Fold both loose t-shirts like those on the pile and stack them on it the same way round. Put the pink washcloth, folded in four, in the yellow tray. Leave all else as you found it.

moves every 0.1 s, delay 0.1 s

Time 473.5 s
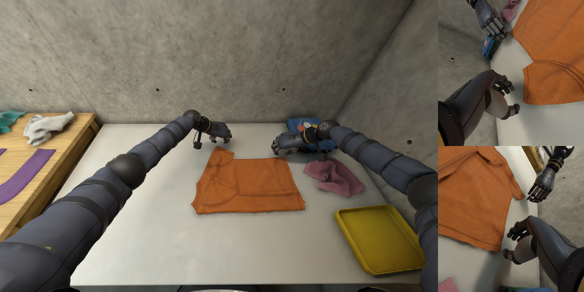C548 R571651374504597522401500515029t515525624i521568625m504569626r488569622l472571609e610582290 L500651392503595532400503500032t515477624i521430625m504429625r487430622l472425610e440590311 E500549

R498507497495496501500 L497508493497505500500t500494499i500505499m500502500l500502500
R498507498496496501500 L499507494497504500500t499503500i500498500m500501500
R499508498497497501500 L499508495498503500500
R500508499498498501500 L499508497499502499500t500504501m500499500
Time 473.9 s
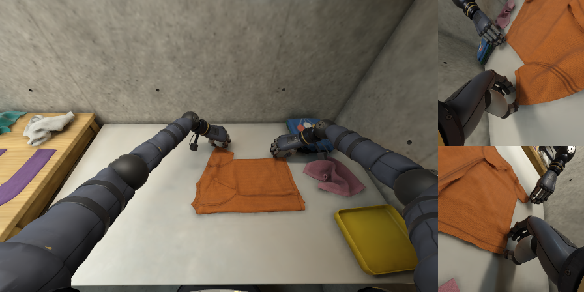C548 R570655373501599516400499509029t515525624i521569626m504569626r488570622l472571609e606583293 L500655389506596528400504507027t515473624i521432625m504431625r487430622l472427610e442591311 E500549

R500508499498498501500 L499508498499502499500
R499505499
hold
hold
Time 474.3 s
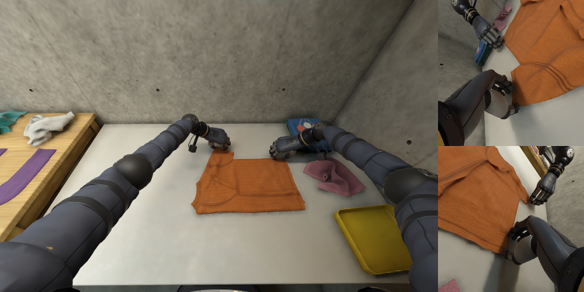C548 R570657372499599514400498507030t514524624i521569625m504569626r488570622l472571609e604584294 L500657389507596527401505509031t515476624i521430625m504430625r487430622l472427610e444590311 E500549

Rt502500500 Li500500501
Rt502505500i500495500m500495500r500496500l500496500 Lt500495500i500503500m500504500r500505500l500504500
Rt501506500r500495500l500495500 Li500504500r500506500l500505500
Ri500494500m500494500r500495500l500495500 Lt500495500i500505500m500505500r500506500l500505500
Rt501505500i500494500m500494500r500495500l500495500 Lt501495500i500504500m500505500r500506500l501506500
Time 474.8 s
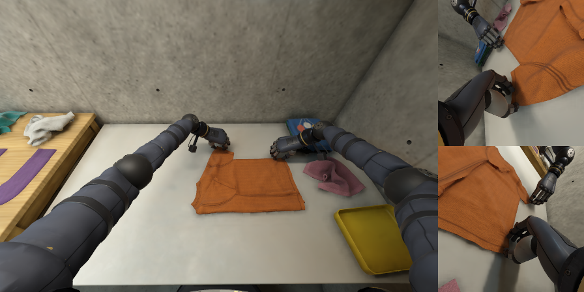C548 R570657372499599514400498507021t514528624i521564626m504564626r488565622l472567609e604584294 L500657389507596527401505509024t514472624i521433625m504434625r487436622l472432610e444590311 E500549

Rt501504500i500494500m500494500r500495500l500495500 Lt501495500i500505500m500505500r500506500l501506500
Rt501504500i500494500m500494500r500495500l500495500 Lt500496500i500505500m500505500r500506500l500506499
Rt501505500i500494500m500494500r500495500l501495500 Lt500496500i500505500m500505500r500506500l500506499
Rt501505500i500494500m500494500r500495500l501495500 Lt500496500i501505500m500505500r500506500l500506500
